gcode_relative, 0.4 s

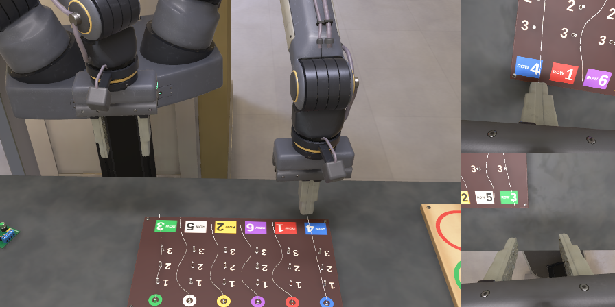R 504 -26 143, 0 0 -100, -22 -98 0, 50. L 605 236 45, 0 0 -100, -21 -98 0, 0. Camera 1161 -53 652, -74 22 -63, 28 96 0

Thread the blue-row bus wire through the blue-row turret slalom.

T1 G91 G1 X-0.1 Y0.1 Z0.0
T2 G91 G1 X1.1 Y5.1 Z1.4 A-0.1 B-0.2 C-0.2 S0.0
